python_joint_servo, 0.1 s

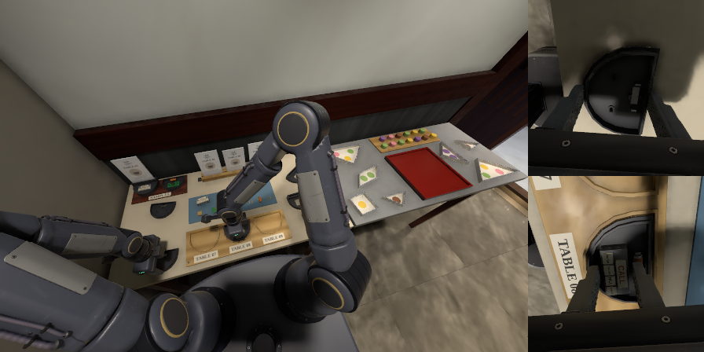R joints -26 51 14 118 -51 36 -5, 315 18 35, 0 0 -100, 100 -1 0, 36. L joints 17 27 -12 135 -55 16 -68, 284 313 16, 0 0 -100, 100 -7 0, 70. Torso joints 526. Base. Camera 44 -18 727, 58 -16 -80, -26 -97 0
right.servo_j([-0.459, 0.895, 0.248, 2.059, -0.888, 0.628, -0.082])
right.gripper.move(0.036)
left.servo_j([0.294, 0.468, -0.206, 2.358, -0.964, 0.271, -1.181])
left.gripper.move(0.070)
torso.move(0.526)
base.move(0.000, 0.000, 0.000)

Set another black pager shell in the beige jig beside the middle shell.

right.servo_j([-0.440, 0.856, 0.273, 2.050, -0.858, 0.670, -0.122])
right.gripper.move(0.040)
left.servo_j([0.308, 0.417, -0.158, 2.368, -0.916, 0.317, -1.215])
left.gripper.move(0.064)
